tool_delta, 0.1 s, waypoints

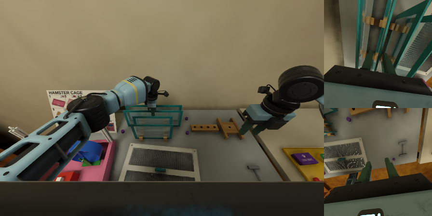R 331 352 227, 0 100 0, 100 0 0, 40. L -57 518 477, 0 100 -3, -1 -3 -100, 28. Base. Head 0 45. Camera 1435, 0 71 71, 100 0 0

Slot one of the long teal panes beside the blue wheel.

R500499499500500500500 L500500506501499499500 B500500500 E499500
